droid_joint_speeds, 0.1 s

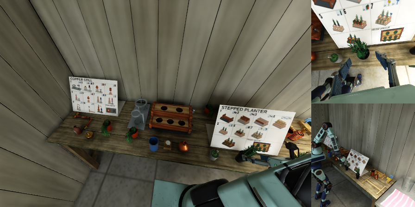R joints 67 33 -5 125 65 37 -139, 295 -344 131, 51 9 -86, 17 -99 -1, 90. Torso joints 420. Base. Camera 1 147 759, 70 11 -71, 15 -99 0

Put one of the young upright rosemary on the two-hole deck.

[0.00, 0.24, 0.16, -0.04, 0.29, -0.19, -0.23, 0.35, 0.000, 0.000, 0.000, 0.00]
